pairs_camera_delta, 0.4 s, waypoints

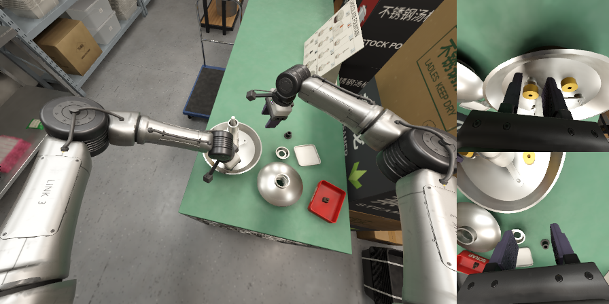R 152 -126 644, -19 45 88, -14 -89 42, 52. L 2 35 674, 14 31 94, -69 -65 32, 33. Base. Camera 716, 0 -43 -90

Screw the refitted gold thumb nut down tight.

R: position x=+1 y=+0 z=+0 rotation rx=+0.0 ry=-0.2 rz=+0.1 | L: position x=+12 y=+3 z=-1 rotation rx=-0.1 ry=-22.8 rz=-47.4 | base forward=+0 left=+0 turn_left=+0.0
